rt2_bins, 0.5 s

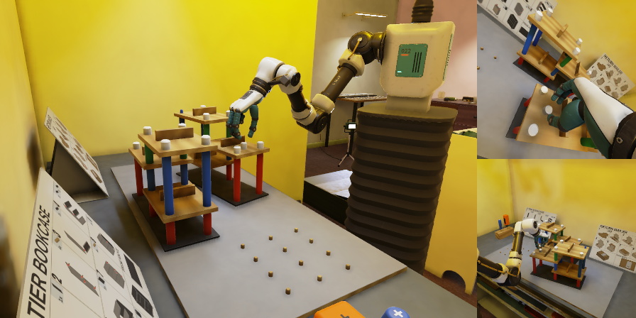R 531 -380 226, 1 0 -100, 90 -43 1, 30, tips 14 24 124, 24 69 126, 6 69 125, -10 40 66, -22 39 59. Base. Camera 1352 179 450, -78 -55 -30, -58 82 1

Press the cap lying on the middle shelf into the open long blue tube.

0 127 128 123 128 128 128 174 128 128 128 128 128 128 128 128 128 128 128 128 128 128 128 128 128 128
